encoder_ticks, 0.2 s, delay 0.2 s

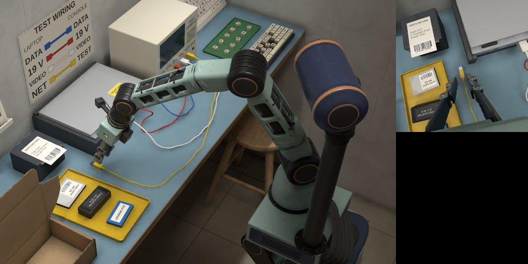R joints -41 25 -23 100 3 37 20, 581 186 72, 36 0 -93, -1 -100 0, 28. Torso joints 202. Base. Camera -295 1242 1412, 34 -65 -68, -87 -49 4
1583,2331,1784,3180,2080,2474,2274,28,202,0,0,2048

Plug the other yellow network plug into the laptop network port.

1600,2359,1795,3176,2094,2454,2265,23,202,0,0,2048
